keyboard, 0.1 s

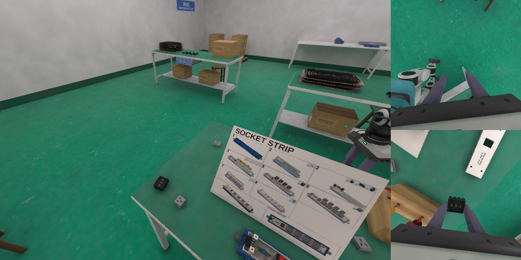R 663 504 380, 14 99 -2, 15 0 99, 50. L -397 282 104, 0 100 0, -50 0 87, 61. Base. Camera 1390, 0 61 79, 100 0 0

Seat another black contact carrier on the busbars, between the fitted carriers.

R> r21 x10
